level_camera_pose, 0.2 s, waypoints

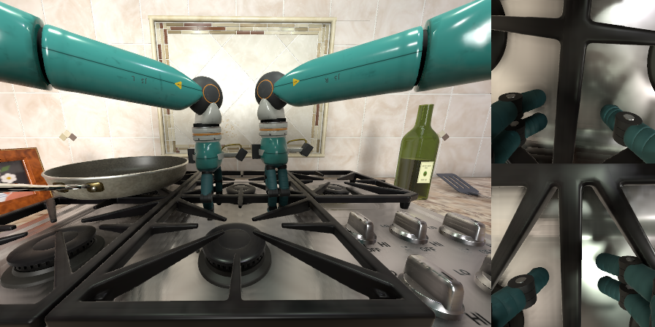R 64 153 357, 4 100 5, 5 5 -100, 42, tips 0 -30 146, 12 28 147, -12 29 147. L -76 162 353, 2 100 4, 5 4 -100, 47, tips 0 33 145, 12 -32 146, -12 -31 146. Base. Head 0 10. Camera 188, 0 18 98, 100 0 0
R516538339504600505505505400042t500500500i500500500m500500500 L481541338502600504505504400047t500500500i500500500m500500500 B500500500 E500500

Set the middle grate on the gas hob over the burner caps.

R516532339504600505505505400043i500503501 L481535338502600505505504400048i500499500m500497500
